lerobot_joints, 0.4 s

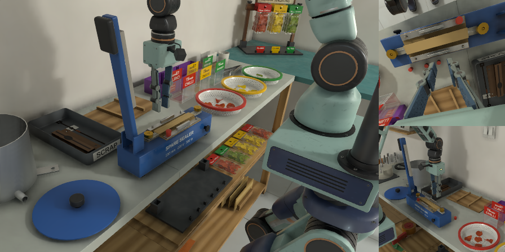R joints -7 25 2 114 -1 41 12, 461 70 909, -1 1 -100, 4 100 1, 28. Torso joints 344. Base. Camera -65 735 1307, 47 -74 -49, -82 -57 7
{"j1.pos": -7.3, "j2.pos": 24.9, "j3.pos": 2.1, "j4.pos": 114.2, "j5.pos": -0.7, "j6.pos": 41.2, "j7.pos": 12.3, "grip.pos": 21, "t1.pos": 343.9, "forward.pos": 0.0, "left.pos": 0.0, "turn_left.pos": 0.0}

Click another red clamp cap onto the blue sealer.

{"j1.pos": -5.1, "j2.pos": 34.2, "j3.pos": 1.4, "j4.pos": 111.4, "j5.pos": -1.1, "j6.pos": 34.4, "j7.pos": 9.7, "grip.pos": 21, "t1.pos": 343.9, "forward.pos": -0.1, "left.pos": -0.1, "turn_left.pos": 0.0}
